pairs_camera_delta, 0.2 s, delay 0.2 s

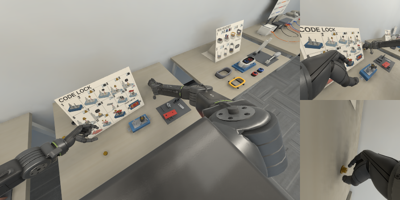R 39 -132 899, 42 -12 90, -82 -47 32, 16, tips 13 19 104, 13 59 105, 5 36 62, -8 34 56, -18 32 50. L -254 155 492, 75 24 62, 20 81 -55, 24, tips 13 -14 104, 13 -65 105, 5 -36 62, -8 -34 55, -18 -34 49. Base. Camera 688, 0 -56 -83

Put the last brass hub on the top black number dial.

R: position x=+0 y=+5 z=+6 rotation rx=+0.0 ry=+0.4 rz=-0.3 grip=+1 thumb thumb_x=+0 thumb_y=+0 thumb_z=+0 index index_x=+0 index_y=+0 index_z=+0 middle middle_x=+0 middle_y=+0 middle_z=-1 ring ring_x=+0 ring_y=+0 ring_z=+0 little little_x=+0 little_y=+0 little_z=-1 | L: position x=+0 y=+0 z=+0 thumb thumb_x=+0 thumb_y=+0 thumb_z=+0 middle middle_x=+0 middle_y=+0 middle_z=+0 ring ring_x=+0 ring_y=+0 ring_z=+0 little little_x=+1 little_y=+0 little_z=-1 | base forward=+0 left=+0 turn_left=+0.0
